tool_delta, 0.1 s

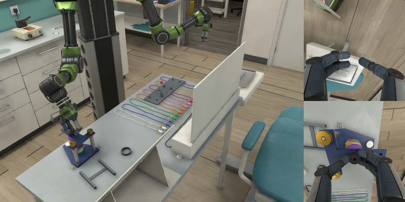R -384 777 932, -1 100 1, -83 -1 56, 16, tips 0 -18 144, 12 16 146, -12 14 145. L 371 727 1881, 0 100 0, 34 0 94, 17, tips 0 18 130, 12 -17 131, -12 -16 130. Base. Camera 909, -2 55 83, 100 3 0

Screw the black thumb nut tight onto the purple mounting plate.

R499500498501500562485t500524488i500478490m500483493 L500500500500500500499t500499500i500500500m500500500 B500500500
